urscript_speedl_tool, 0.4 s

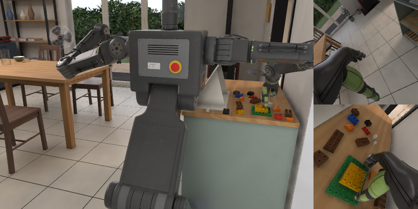R 563 403 1262, 2 100 -1, 34 1 94, 79, tips 14 -1 124, 23 93 125, 6 94 126, -10 41 62, -22 40 56. L -252 237 1531, 0 100 0, -32 0 -95, 96, tips 15 12 123, 21 -106 124, 4 -106 125, -13 -107 122, -28 -104 102. Base. Camera 1265, 0 31 95, 100 0 0

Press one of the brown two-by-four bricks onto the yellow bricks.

speedl(in_tool([0.003, 0.014, -0.009, 0.00, 0.00, -0.10]), a=5) # right
rq_move(77) # right
set_thumb([0.001, 0.022, 0.000]) # right
set_index([0.002, -0.022, 0.000]) # right
set_middle([0.003, -0.020, 0.000]) # right
set_ring([0.000, -0.003, 0.012]) # right
set_little([0.001, -0.002, 0.007]) # right
speedl(in_tool([0.000, 0.000, 0.000, 0.00, 0.00, 0.00]), a=5) # left
rq_move(0) # left
set_thumb([0.000, 0.000, 0.000]) # left
set_index([0.000, 0.000, 0.000]) # left
set_middle([0.000, 0.000, 0.000]) # left
set_ring([0.000, 0.000, 0.000]) # left
set_little([0.000, 0.000, 0.000]) # left
set_base([0.000, 0.000, 0.000])
